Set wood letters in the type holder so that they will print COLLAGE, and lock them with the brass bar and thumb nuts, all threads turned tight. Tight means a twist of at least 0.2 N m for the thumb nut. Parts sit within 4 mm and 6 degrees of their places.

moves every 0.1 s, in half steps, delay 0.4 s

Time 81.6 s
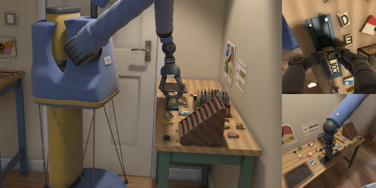C517 R552638721510599488593486465031t500477677i515523680m485538678e527487647

Rt500494500i500505500
Rt500495499
Rt500496498i500504499
Rt500494499i500505499
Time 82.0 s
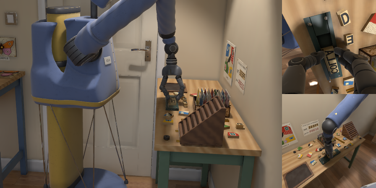C517 R553639720507599487593489465031t500477677i515523680m485538678e528488646

Rt500494500
Rt500496501i500503499
Rt500499501
hold
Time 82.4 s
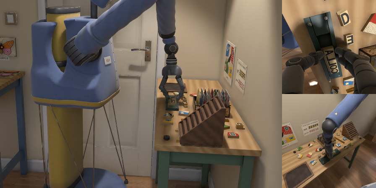C517 R553639720507599487593489465038t500473676i515527680m485538678e528488646

hold
R500470503t500501500i500499500m500496500
R500438503500502500500e458462489
R501404498500506497500m500496501e436446481
R504382493500510497500m500496500e422442472
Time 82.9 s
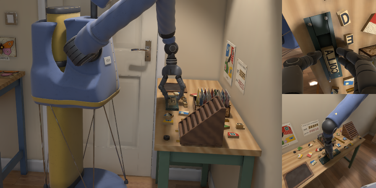C517 R553639720507599487593489465044t500468677i515530678m485538678e528488646

R513372485503522497500m500495500e417446463
R520380475504536498500e422460460
R533402463507552495500e436478455
R539430452506564492500
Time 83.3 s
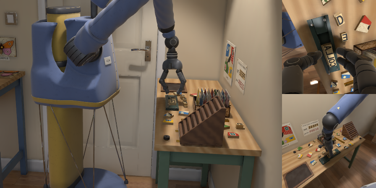C517 R553627720507599487592488464042t500468677i515530678m485535678e520480644

R543460447506568492500
R542484449508570494500
R542502449508570494500e500528459
R540512448506570492500e505530463
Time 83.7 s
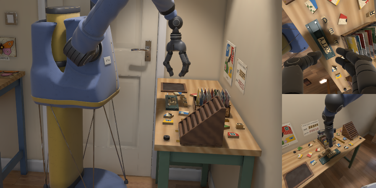C517 R557603714508599489580487441039t500468677i515529678m485530678e502471636

R539518449506570492500e508534462
R539520449508568494500
R540520448507568495500
R541518446507570495500
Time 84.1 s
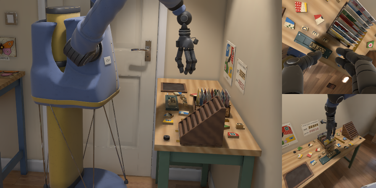C517 R567598703507599492539490408039t500468677i515529678m485530678e499475626

R539518449507570495500e505536465
R539518449508570494500e504536467
R540520448507570495500e507538467
R540518448507570495500e508540468
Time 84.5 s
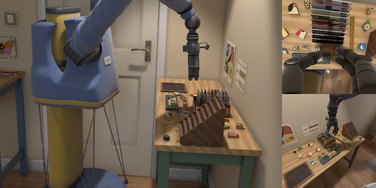C517 R576602691507600494487495401039t500468677i515529678m485530678e501483617

R542520449507570495500e508542468
R541518450507568495500e508540471
R539520449507570498500e507540472
R539518449507570498500e509540474
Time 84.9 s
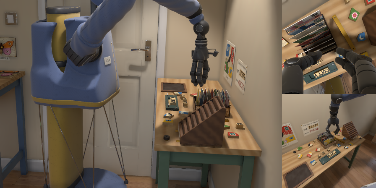C517 R585607679507600496439501421039t500468677i515529678m485530678e502490610

R540520448507570498500e509542474
R540518448507568498500e509540476
R540520448507570498500e511542478
R542516449507570498500e511540480
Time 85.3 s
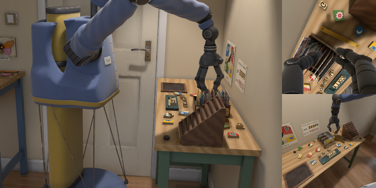C517 R594612668508600498407506463039t500468677i515529678m485530678e503498604

R539518449508568499500e512540482
R539520449508568499500e513540485
R540522448507570501500
R539522449507570501500
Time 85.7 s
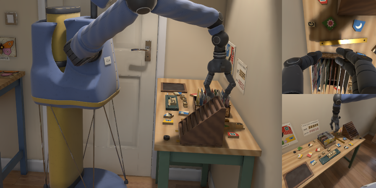C517 R604616656508600500401508515039t500468677i515529678m485530678e505507600

R541526450507568501500
R538532451507566501500
R529534462506552499500e516538493
R517532476503534500500
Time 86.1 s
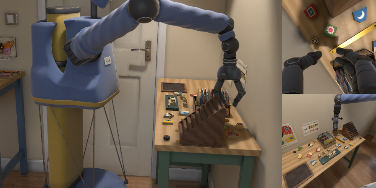C517 R613621644508600503422504563039t500468677i515529678m485530678e508515597

R508518491500518500500
hold
hold
R499496502
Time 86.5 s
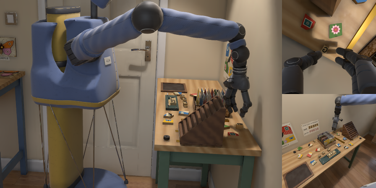C517 R621629633508600505459499591039t500468677i515529678m485530678e511523594

Rt500506500i500506500m500495500
hold
hold
Ri500506500
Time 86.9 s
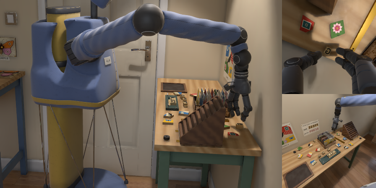C517 R622631632508600505467498594039t500468677i515529678m485530678e512525594

Ri500506500
hold
hold
hold
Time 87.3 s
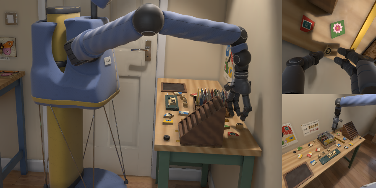C517 R622631632508600505467498594034t500474677i515535678m485525678e512525594

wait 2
R499520502501500498500
R500544500
R498550499
R500536500
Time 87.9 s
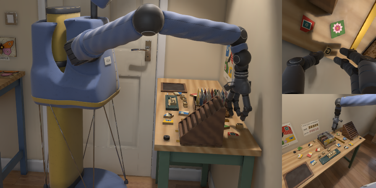C517 R622631632508600505466498594036t500474677i515540678m485525678e512525594

R497518503
hold
hold
hold
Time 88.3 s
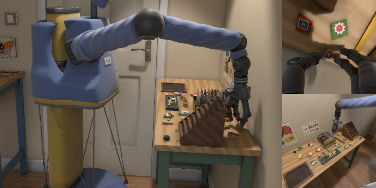C517 R622639631509599505467498594036t500474677i515540678m485525678e513530593

Rt500506500m500496501
hold
Rt500507500m500496501
Rm500496501
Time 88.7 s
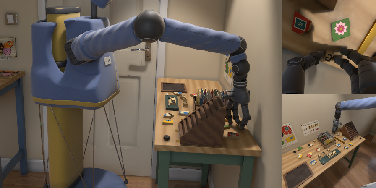C517 R622642631509599505466498594036t500474677i515540678m485525678e513531592

Rt500502500m500496501
Rm500495500
Rm500494499
Rm500493499
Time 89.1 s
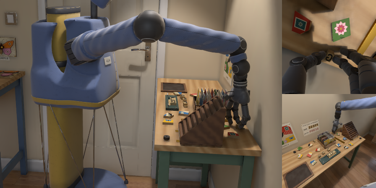C517 R622642631509599505466498594028t500481677i515540678m485521679e513531592

Rt500501500
Rt500503499
R499498502
Rt500505498
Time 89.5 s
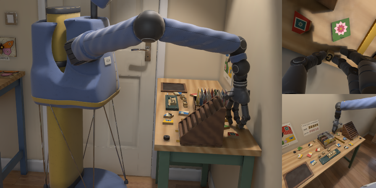C517 R622642631509599505466498594026t500481677i515540678m485518680e513531592

R499494502
R499470502
R499446504500504500500e495476506
R493448512500522500500e495476506
R488466518499540502500e502494504
R486484520500550503500e504508501
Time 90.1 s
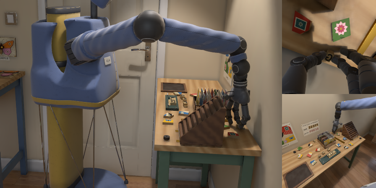C517 R622641631509599505466498594025t500481677i515540678m485517680e513531592

R489492520500552503500e506506502
R486494520500554503500e505488509
R486494520500552503500e505482512
R486496520500552500500e505496507
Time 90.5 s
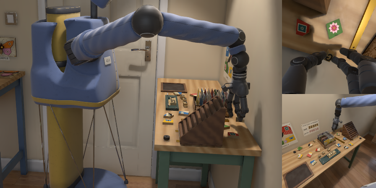C517 R621633633510599504482498598025t500482676i515540678m485517681e512527593

R486498520500552500500e506506502
R486500520502552501500e505490509
R486502520500552500500e505484512
R486504520500550500500e508500506
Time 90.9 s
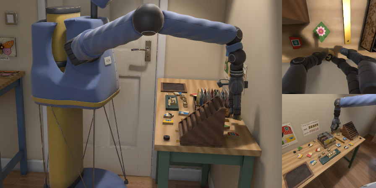C517 R619632637509600501521497598025t500482676i515540678m485517681e512524594

R488510518500546500500e510514500
R490524512500532500500e510522498
R495530509500516500500e510522498
R499520504
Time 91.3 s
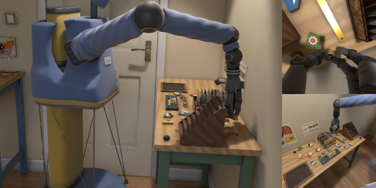C517 R616632640509600498557497582025t500482676i515540678m485517681e513522596

hold
hold
hold
hold
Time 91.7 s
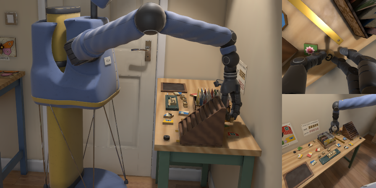C517 R614637643508600496575497566025t500482676i515540678m485517681e514525596

R497500500501500496500
R496502502501498493500
R494506501501498493500
R496508502501498493500
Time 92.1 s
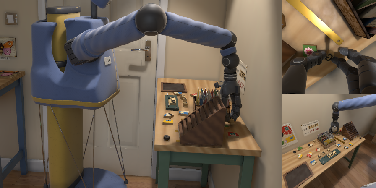C517 R614638643508600496575497566025t500482676i515540678m485517681e515525596

R497510500
R499508502500500497500
R497504503
hold
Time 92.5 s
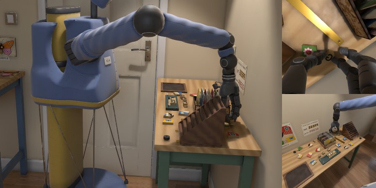C517 R614639643511599496574494566025t500482676i515540678m485517681e512527594

hold
hold
Rt500494499m500505500
Rt500496499
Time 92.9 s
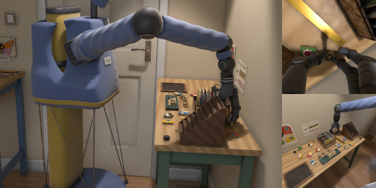C517 R614642643514599496574492567025t500482676i515540678m485517681e511528592

Rt500496498m500504499
Rt500494500m500504499
Rt500496501
Rm500502499
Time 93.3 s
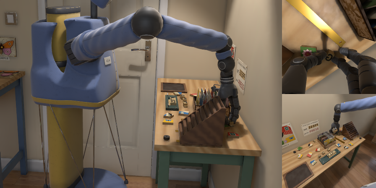C517 R613642643514599497574492567026t500481676i515540678m485518681e511528592

Rm500501499
Rm500501499
hold
hold
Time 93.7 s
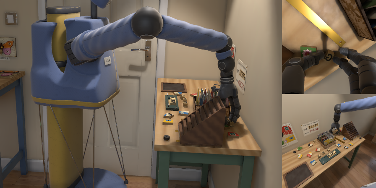C517 R613642643514599497574492567036t500474676i515540678m485523679e511528592

R500472503500498500500t500495501i500489500m500506500
R500448503499494502500
R503440500499474504500t500496500e499468514
R506452499500452510500
R510468498500440513500
R511486499500438513500
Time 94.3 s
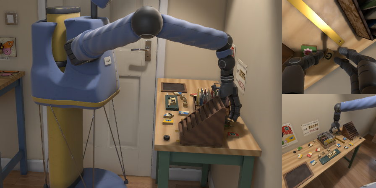C517 R614638643514599497573492567037t500472677i515536679m485527678e511528592

R510494498501438511500e524488527
R508496499502440510500e523488526
R506496499502452507500
R504500501502466504500
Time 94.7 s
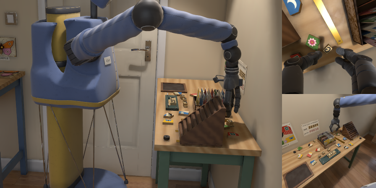C517 R615630642507600500545496589039t500469676i515530678m485530678e511521596

R502502501502482501500
hold
R499496502
hold
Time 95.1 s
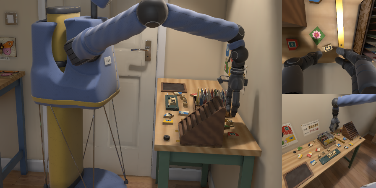C517 R617630641500600504508497600039t500469676i515529678m485530678e516518601

hold
hold
R499522502499492502500
R497544500499486502500
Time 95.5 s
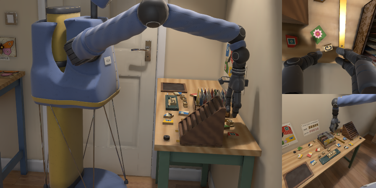C517 R617630641499600504503496600039t500469676i515529678m485530678e516518602

R499548502e514526499
R499538502e510520498
R497518503
hold
hold
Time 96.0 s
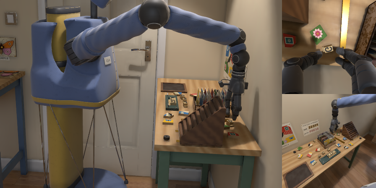C517 R617635641498600504498496600039t500469676i515529678m485530678e518520602

hold
R499498502t500507500i500495500m500505499
Ri500496501m500505500
Ri500496501m500506500
